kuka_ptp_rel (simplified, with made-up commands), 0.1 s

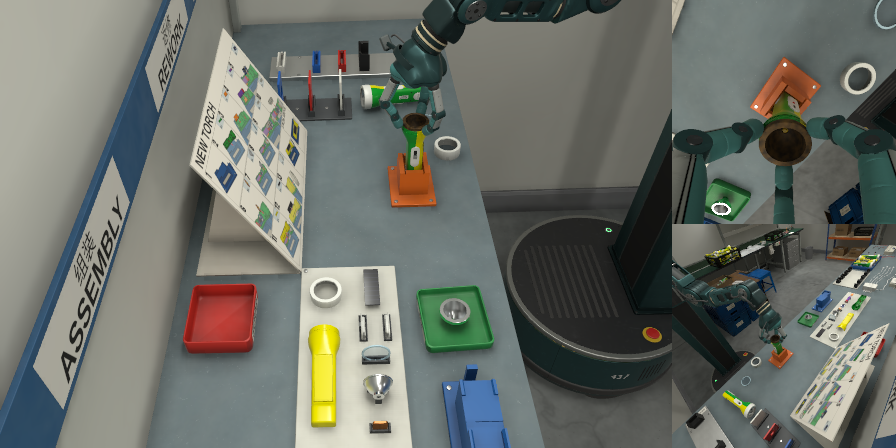R joints -22 33 70 -11 -65 -163, 591 191 172, 0 0 -100, -99 -11 0, 47, tips 0 -30 153, 28 16 153, -28 16 153. Torso joints 811. Base. Camera 712 1149 878, 3 -70 -72, -100 0 -3

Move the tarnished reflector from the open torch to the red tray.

PTP_REL {A1 0.00, A2 0.09, A3 0.95, A4 0.09, A5 -1.02, A6 -0.22}
GRIP(30.9)
